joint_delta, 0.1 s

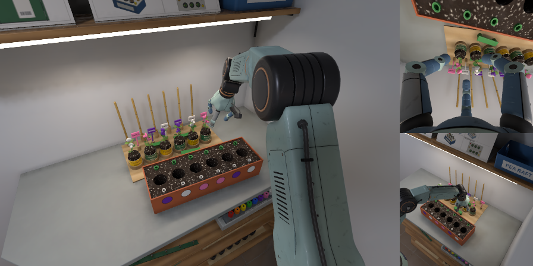R joints 23 32 77 14 50 -97, 614 -219 1099, 33 2 -94, 37 92 15, 67, tips 0 -42 146, 36 21 147, -36 21 147. Torso joints 310. Base. Camera 45 169 1574, 68 -37 -63, -48 -88 0

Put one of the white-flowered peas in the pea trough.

R466555425488485566501t500501500i500500500m500500500 B500500500
